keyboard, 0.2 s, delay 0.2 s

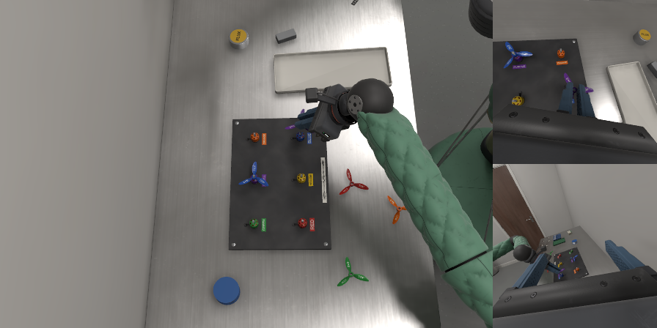R -80 850 844, -19 14 -97, -98 4 20, 110. L 40 1107 600, -60 77 24, 36 0 93, 10. Camera 1178, -7 91 41, 100 8 0

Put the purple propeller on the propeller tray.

L> d7 r1 w41 x3
